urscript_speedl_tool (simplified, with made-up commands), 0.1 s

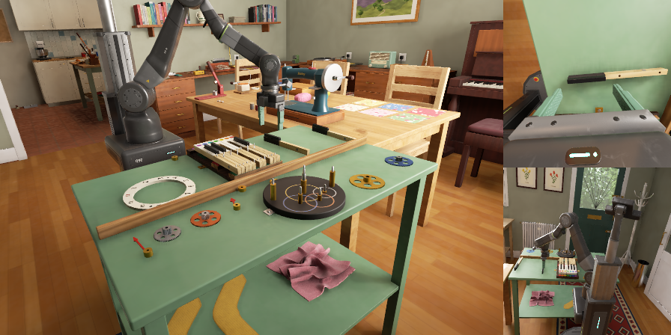R 61 330 1189, 0 100 0, 63 0 -78, 98. Base. Camera 410, -2 39 92, 100 4 0

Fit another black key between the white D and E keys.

speedl(in_tool([0.014, 0.000, 0.055, 0.00, 0.00, 0.00]), a=5)
rq_move(29)
set_base([0.000, 0.000, 0.00])
